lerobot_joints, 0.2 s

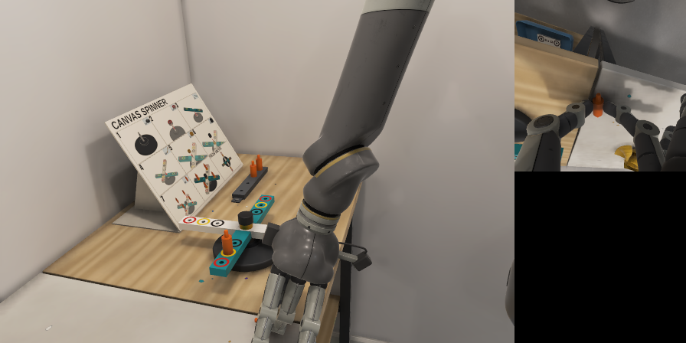R joints -23 28 9 135 -64 -5 -40, 438 268 26, 21 28 -94, -73 68 4, 15, tips 0 -24 176, 30 124 157, 0 15 178, -30 121 161. Torso joints 759. Base. Camera 8 607 508, 74 -55 -39, -61 -79 -6
{"j1.pos": -22.7, "j2.pos": 28.3, "j3.pos": 8.7, "j4.pos": 134.7, "j5.pos": -63.7, "j6.pos": -4.9, "j7.pos": -40.4, "grip.pos": 10, "thumb_x.pos": 0.0, "thumb_y.pos": -24.0, "thumb_z.pos": 175.6, "index_x.pos": 30.3, "index_y.pos": 124.4, "index_z.pos": 157.0, "middle_x.pos": 0.0, "middle_y.pos": 14.6, "middle_z.pos": 177.9, "ring_x.pos": -30.3, "ring_y.pos": 120.6, "ring_z.pos": 160.6, "t1.pos": 758.7, "forward.pos": 0.0, "left.pos": 0.0, "turn_left.pos": 0.0}

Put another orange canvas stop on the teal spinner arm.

{"j1.pos": -22.0, "j2.pos": 28.8, "j3.pos": 9.3, "j4.pos": 134.6, "j5.pos": -64.0, "j6.pos": -5.1, "j7.pos": -40.2, "grip.pos": 0, "thumb_x.pos": 0.0, "thumb_y.pos": -19.4, "thumb_z.pos": 174.7, "index_x.pos": 30.3, "index_y.pos": 117.3, "index_z.pos": 163.1, "middle_x.pos": 0.0, "middle_y.pos": 9.7, "middle_z.pos": 176.0, "ring_x.pos": -30.3, "ring_y.pos": 118.5, "ring_z.pos": 161.7, "t1.pos": 758.4, "forward.pos": 0.0, "left.pos": 0.0, "turn_left.pos": 0.0}
